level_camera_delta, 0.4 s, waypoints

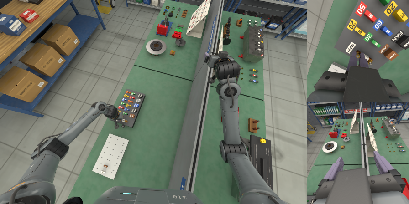R 343 463 450, 23 49 84, 97 -9 -22, 94. L -278 893 194, 0 100 0, 99 0 10, 12. Base. Camera 974, 0 93 36, 100 0 0

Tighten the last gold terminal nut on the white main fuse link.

R500500500 L501500500500605500488 B501500500
